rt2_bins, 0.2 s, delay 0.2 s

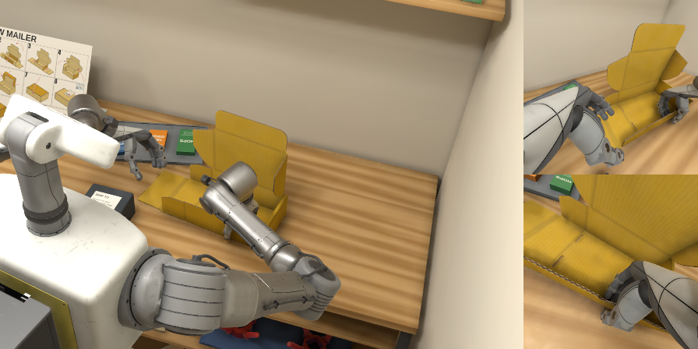R 610 -37 822, -34 10 -93, 94 -4 -35, 21, tips 15 31 134, 24 68 134, 6 68 133, -11 70 131. L 609 212 938, -20 -55 -81, -98 15 14, 64, tips 12 -11 134, 25 -91 135, 6 -91 136, -12 -92 131. Base. Camera -461 -586 2111, 68 30 -67, 45 -89 6

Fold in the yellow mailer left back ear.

0 128 128 127 128 128 128 255 129 132 126 127 126 127 128 126 127 128 125 128 128 128 128 128 128 128 96 128 128 128 128 128 128 128 128 128 128 128 128 128 128 128
